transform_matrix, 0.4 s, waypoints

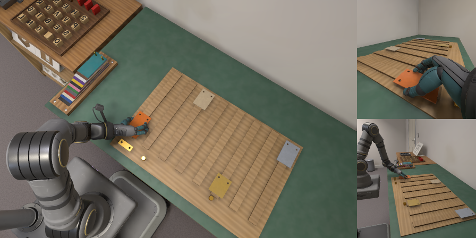R 409 81 872, 72 3 -69, 14 -98 10, 50, tips 13 6 105, 18 65 106, 3 72 106. Base. Camera 246 -186 1702, 30 17 -94, 58 -81 4
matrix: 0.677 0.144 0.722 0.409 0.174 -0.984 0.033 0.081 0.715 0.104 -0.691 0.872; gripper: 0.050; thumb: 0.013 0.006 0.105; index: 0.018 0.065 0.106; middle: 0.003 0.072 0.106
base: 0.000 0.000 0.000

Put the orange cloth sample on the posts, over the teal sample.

matrix: 0.677 0.140 0.722 0.410 0.172 -0.985 0.029 0.081 0.715 0.104 -0.691 0.897; gripper: 0.035; thumb: 0.013 0.015 0.105; index: 0.018 0.066 0.106; middle: 0.004 0.068 0.105
